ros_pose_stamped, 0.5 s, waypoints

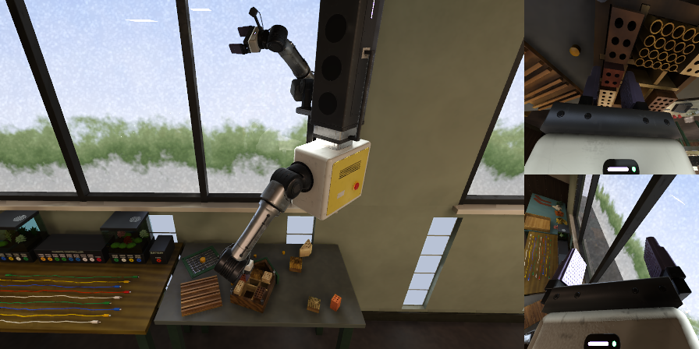R 400 175 1212, 90 44 -1, 36 -72 59, 94. L 253 304 91, 1 0 -100, -88 -47 0, 34. Base. Camera -566 891 1189, 67 -59 -44, -66 -75 0
right_pose: {position: {x: 0.3996, y: 0.1753, z: 1.2117}, orientation: {x: 0.608, y: 0.370, z: 0.700, w: 0.062}}
right_gripper: {position: 0.0940}
left_pose: {position: {x: 0.2526, y: 0.3038, z: 0.0906}, orientation: {x: -0.857, y: 0.515, z: -0.003, w: 0.001}}
left_gripper: {position: 0.0337}
base: {forward: 0.0000, left: 0.0000, turn_left: 0.000}

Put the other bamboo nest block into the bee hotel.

left_pose: {position: {x: 0.2299, y: 0.2306, z: 0.1417}, orientation: {x: -0.857, y: 0.515, z: -0.002, w: 0.001}}
left_gripper: {position: 0.0737}
base: {forward: 0.0002, left: 0.0001, turn_left: -0.001}
